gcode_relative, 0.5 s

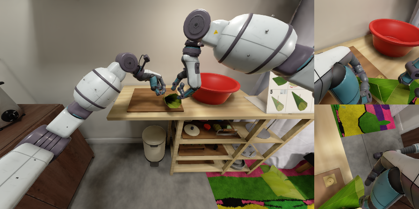R 710 -95 159, 34 48 -81, -70 -45 -56, 15, tips 21 33 153, 23 83 155, 9 54 93. L 787 -33 102, -31 -49 -82, -91 40 11, 0, tips 24 -49 132, 28 -66 135, 9 -56 78. Base. Head 0 36. Camera 267 1 402, 81 0 -58, 0 -100 0

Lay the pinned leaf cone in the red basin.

T1 G91 G1 X-67.7 Y-76.6 Z36.7 A0.0 B0.0 C0.0 S15.5
T2 G91 G1 X8.9 Y15.6 Z87.9 A9.8 B-1.9 C-1.7 S0.0
